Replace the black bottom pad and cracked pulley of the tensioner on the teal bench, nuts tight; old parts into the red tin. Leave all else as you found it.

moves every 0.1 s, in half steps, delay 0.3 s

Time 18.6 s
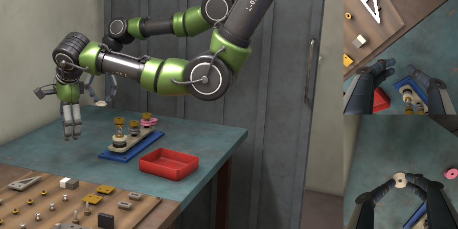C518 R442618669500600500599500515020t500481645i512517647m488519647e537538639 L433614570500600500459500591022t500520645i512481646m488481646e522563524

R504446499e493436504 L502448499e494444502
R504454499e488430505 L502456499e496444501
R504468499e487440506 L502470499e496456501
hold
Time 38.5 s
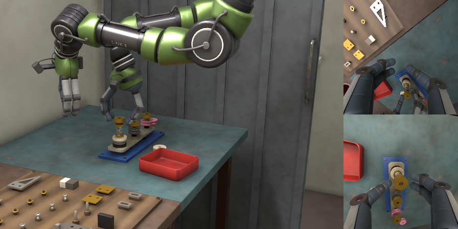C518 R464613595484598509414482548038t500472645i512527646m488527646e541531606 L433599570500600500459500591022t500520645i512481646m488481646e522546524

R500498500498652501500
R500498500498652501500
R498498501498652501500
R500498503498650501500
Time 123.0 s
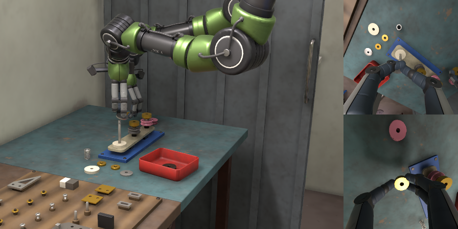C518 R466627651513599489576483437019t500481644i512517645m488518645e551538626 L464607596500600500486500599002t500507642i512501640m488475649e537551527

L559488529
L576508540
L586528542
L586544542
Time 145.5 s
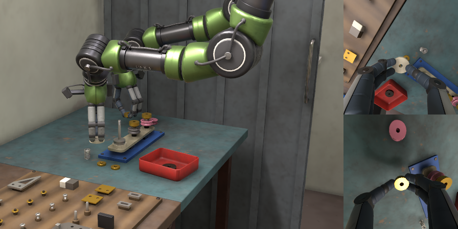C518 R466627651513599489576483437019t500481644i512517644m488518645e551538626 L452614573500600500485500599020t500519645i512482647m488481647e534551522

L541496573
L529516549
L515520524
L508512509
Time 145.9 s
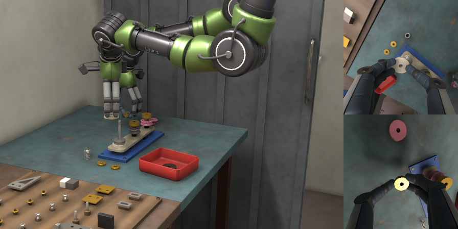C518 R466627651513599489576483437019t500481644i512517644m488518645e551538626 L460604589500600500486500599020t500519645i512482647m488481647e537551525

hold
hold
hold
L500502497
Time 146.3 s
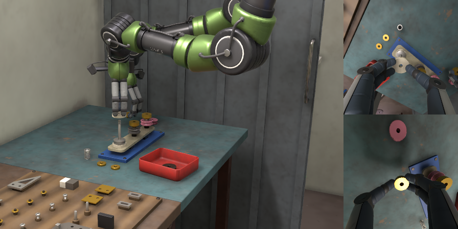C518 R466627651513599489576483437019t500481644i512517644m488518645e551538626 L464606595500600500485500599020t500519645i512482647m488481647e537551527

L500508497
L500512497
L502512499
L502512499
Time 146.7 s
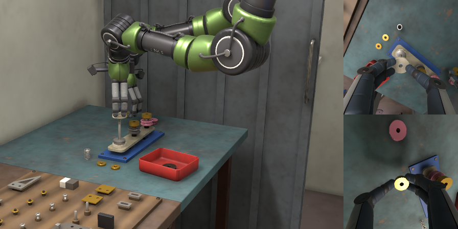C518 R466627651513599489576483437019t500481644i512517644m488518645e551538626 L464607595500600500486500599020t500519645i512482647m488481647e537551527

L502512499
hold
L502504499
hold
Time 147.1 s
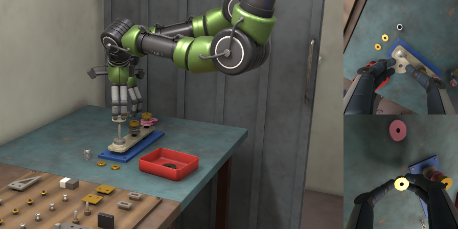C518 R466627651513599489576483437019t500481644i512517644m488518645e551538626 L464609595500600500486500599020t500519645i512482647m488481647e537551527

hold
hold
L502520499
L502540499
L502556499
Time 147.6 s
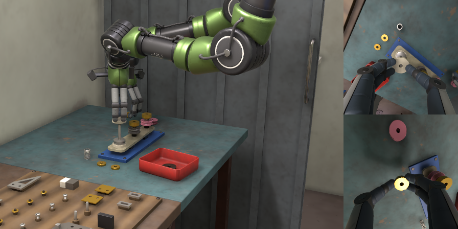C518 R466627651513599489576483437019t500481644i512517644m488518645e551538626 L464610595500600500486500599020t500519645i512482647m488481647e537551527

L502558499
L503550500
L504536499t500472486i500523490m500523490
L504520499t500480491i500515493m500516493
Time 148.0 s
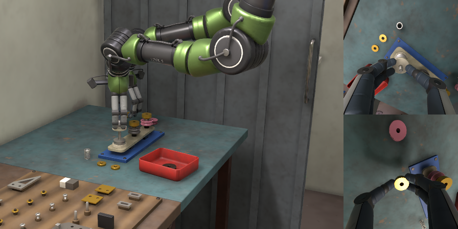C518 R466627651513599489576483437019t500481644i512517644m488518645e551538626 L464617595500600500486500599020t500519645i512482647m488481647e536551527

Lt500497498i500501498m500502498
L502502499t500509500i500491499m500493499
Lt500511501i500489500m500491500
Lt500512501
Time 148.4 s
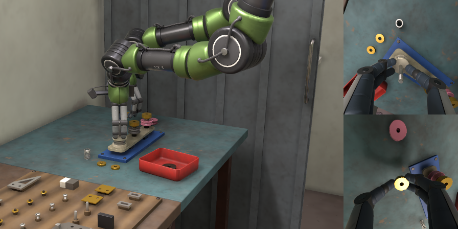C518 R466627651513599489576483437019t500481644i512517644m488518645e551538626 L464623595500600500486500599020t500519645i512482647m488480647e536550528

Lt500505500i500496500
Lt500501500i500499500m500499500
hold
hold
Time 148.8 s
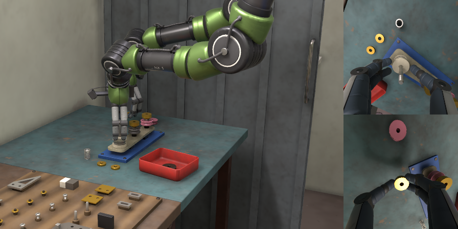C518 R466627651513599489576483437019t500481644i512517644m488518645e551538626 L464623595500600500486500599040t500530645i512472646m488472647e536550528

L502466499
Ri500480492m500476489 L502434499
L503408497
L503408492
L502428475
L500460450t500496500i500504500m500504500
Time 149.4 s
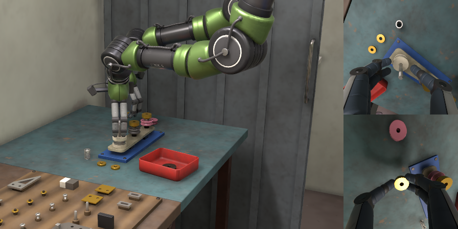C518 R466627651513599489576483437019t500481644i512517644m488518645e551538626 L464619595500600500486500599040t500529645i512472646m488472647e536551528

L500504423t500495500m500505500
L500542405t500495500i500504500m500505500
L500576405t500495500i500504500m500505500
L501598418t500496500i500504500m500504500
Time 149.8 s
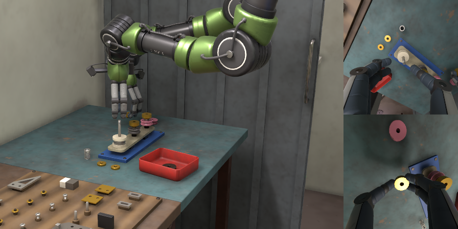C518 R466627651513599489576483437019t500481644i512517645m488518645e551538626 L464606592500600500486500599038t500528645i512473646m488473647e538552525

L503606442t500499500i500500501m500501500
L501596465t500492497i500506498m500506498
L501564483t500499500i500502500m500501500
L502532493t500492497i500507498m500506498
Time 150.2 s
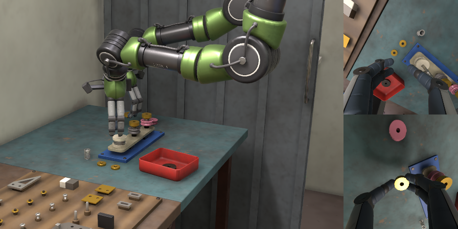C518 R466627651513599489576483437019t500481644i512517645m488518645e551538626 L463617576500600500486500599027t500522645i512478646m488479647e543553519

Lt500485494i500512496m500512496
L503500500t500503501i500499501m500498501
Lm500495502
hold
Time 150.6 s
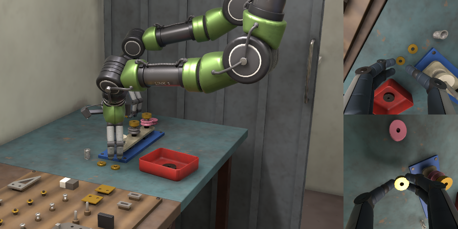C518 R466627651513599489576483437019t500481644i512517645m488518645e551538626 L463630572500600500486500599019t500518644i512481646m488482646e542553519

hold
hold
L500498500
hold
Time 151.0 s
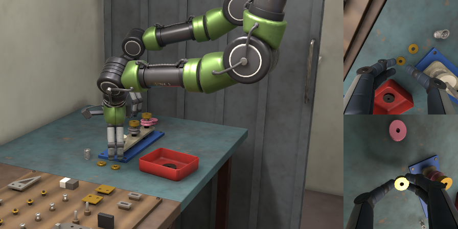C518 R466627651513599489576483437019t500481644i512517645m488518645e551538626 L463630572500600500486500599020t500519645i512482646m488482646e542553519

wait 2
L503516500
L504530499
L504536499
L504530499
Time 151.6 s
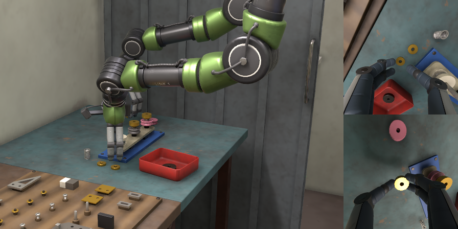C518 R466627651513599489576483437019t500481644i512517645m488518645e551538626 L463630572500600500486500599022t500521645i512481647m488481646e542553519

L503518500
hold
hold
Lt500497500i500504500m500503500
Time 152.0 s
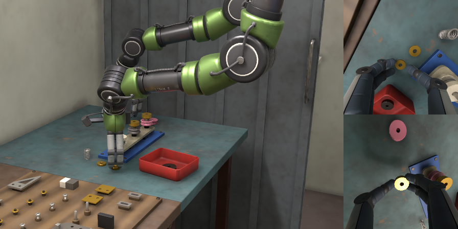C518 R466627651513599489576483437019t500481644i512517645m488518645e551538626 L463636572500600500486500599022t500521645i512481647m488481646e541553520

Lt500496500i500505500m500504500
Lt500496500i500505500m500504500
Lt500496500i500505500m500504500
Lt500496500i500505500m500504500
Lt500496500i500505500m500504500
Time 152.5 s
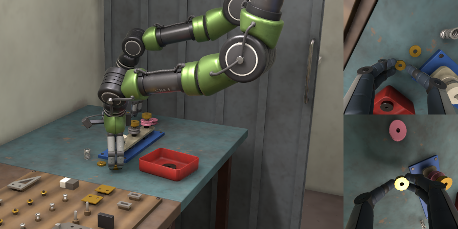C518 R466627651513599489576483437019t500481644i512517645m488518645e551538626 L463636572500600500486500599018t500518645i512483647m488483646e540553520

Lt500496500i500505500m500504500
Lt500496500i500505500m500504500
Lt500496500i500506499m500505500
Lt500496498i500505498m500504499
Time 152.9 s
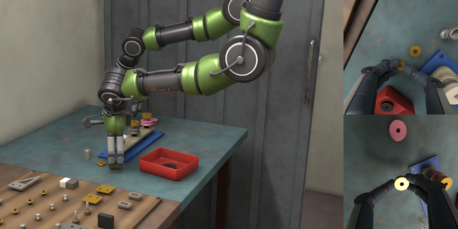C518 R466627651513599489576483437019t500481644i512517645m488518645e551538626 L463636572500600500486500599008t500514645i512489647m488488646e540553520

Lt500484492i500513493m500512494
Lt500474484i500522488m500520489
L502500499t500471481i500524486m500523487
Lt500471482
hold
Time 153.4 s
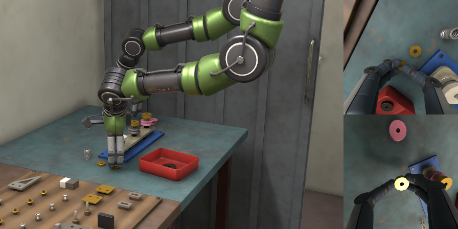C518 R466627651513599489576483437019t500481644i512517645m488518645e551538626 L463636572500600500486500599004t500512645i512491647m488490647e540553520

hold
L501470502
L501438504
L502404517
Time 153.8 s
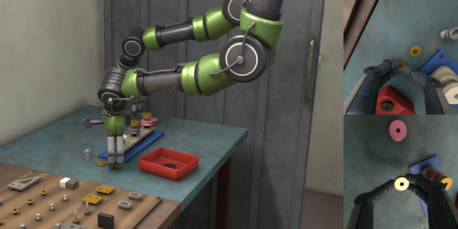C518 R466627651513599489576483437019t500481644i512517645m488518645e551538626 L463636572500600500486500599004t500512645i512491647m488490647e540553520

L503388529
L503384550
L505390567
L503408584
